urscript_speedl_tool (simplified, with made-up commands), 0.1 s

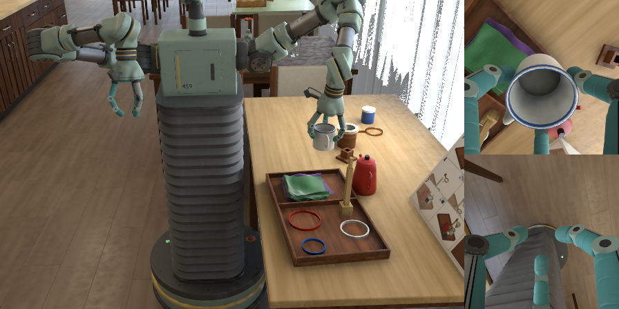R -312 544 1301, 1 97 -25, -71 18 68, 38, tips 0 -27 147, 23 13 146, -23 13 147. L 296 687 1431, -8 98 17, 15 -15 98, 65, tips 0 40 146, 36 -21 147, -35 -20 147. Base. Camera 883, -1 47 88, 100 2 0

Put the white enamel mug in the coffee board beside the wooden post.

right: speedl(in_tool([0.000, 0.000, 0.000, 0.00, 0.00, 0.00]), a=5)
right: rq_move(187)
right: set_thumb([0.000, 0.000, 0.000])
right: set_index([0.000, 0.000, 0.000])
right: set_middle([0.000, 0.000, 0.000])
left: speedl(in_tool([0.077, -0.229, -0.041, 0.00, 0.00, -0.13]), a=5)
left: rq_move(165)
left: set_thumb([0.000, 0.000, 0.000])
left: set_index([0.000, 0.000, 0.000])
left: set_middle([0.000, 0.000, 0.000])
set_base([0.000, 0.000, 0.00])
